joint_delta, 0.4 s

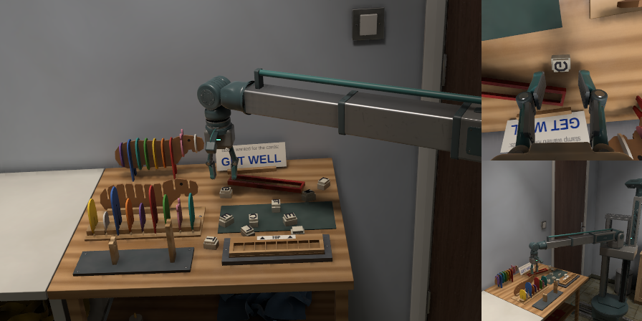R joints 34 90 229 229 0 -90 67, 812 -512 72, -1 0 -100, 98 -19 -1, 44. Torso joints 615. Camera 765 1056 891, 0 -89 -45, -100 4 -7

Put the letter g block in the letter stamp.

R500489499499500511500492
